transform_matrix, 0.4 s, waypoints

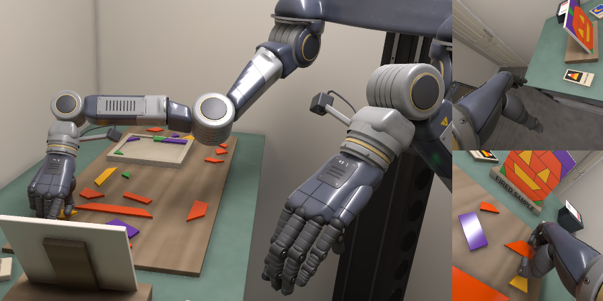R 652 -244 29, 0 0 -100, 63 78 0, 23, tips 17 20 107, 17 73 108, 6 44 74, -10 41 66, -21 39 59. L 517 278 198, 0 0 -100, -100 0 0, 96, tips 15 12 123, 21 -106 124, 4 -106 125, -13 -107 122, -28 -104 102. Base. Camera 911 596 517, -58 -73 -35, -80 60 7
right matrix: -0.781 0.625 0.004 0.652 0.625 0.781 -0.003 -0.244 -0.005 0.000 -1.000 0.029; gripper: 0.023; thumb: 0.017 0.020 0.107; index: 0.017 0.073 0.108; middle: 0.006 0.044 0.074; ring: -0.010 0.041 0.066; little: -0.021 0.039 0.059
left matrix: 0.000 -1.000 -0.003 0.517 -1.000 0.000 -0.002 0.278 0.002 0.003 -1.000 0.198; gripper: 0.096; thumb: 0.015 0.012 0.123; index: 0.021 -0.106 0.124; middle: 0.004 -0.106 0.125; ring: -0.013 -0.107 0.122; little: -0.028 -0.104 0.102
base: 0.000 0.000 0.000

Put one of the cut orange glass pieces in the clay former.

right matrix: -0.781 0.624 -0.005 0.650 0.624 0.781 0.001 -0.237 0.004 -0.003 -1.000 0.013; ring: -0.010 0.041 0.065
left matrix: 0.000 -1.000 -0.001 0.517 -1.000 0.000 -0.002 0.278 0.002 0.001 -1.000 0.198
